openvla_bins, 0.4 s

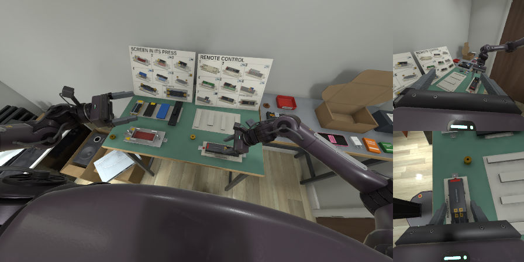R 146 75 657, -56 33 76, 21 -83 52, 57. L -234 -93 474, 94 -23 23, 32 81 -48, 110. Base. Camera 663, 0 -54 -84

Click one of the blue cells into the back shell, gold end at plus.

159 112 125 127 164 187 69 128 128 128 128 128 128 255 128 128 128
